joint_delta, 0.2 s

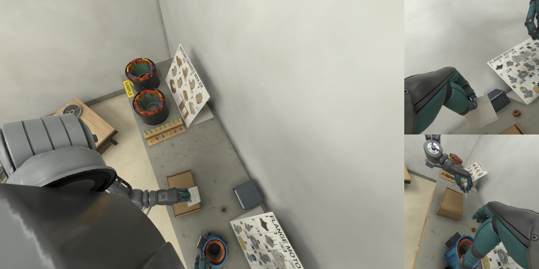R joints 4 70 -108 129 -64 -45 85, 31 -159 241, 6 6 -100, 64 76 9, 96, tips 15 -12 123, 21 106 124, 4 106 126, -13 107 122. L joints -32 39 -58 93 -129 -53 143, 142 96 190, 58 -35 -73, -68 28 -68, 0, tips 15 -41 123, 21 -52 125, 4 -53 125, -12 -50 121. Torso joints 710. Base. Head 55 69. Camera 192 46 1028, 21 30 -93, 82 -57 0

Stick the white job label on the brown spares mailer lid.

R500500500500501500499500t500500500i500500500m500500500r500500500 L487533488498487463525500t501493498i500506498m500504498r499501500
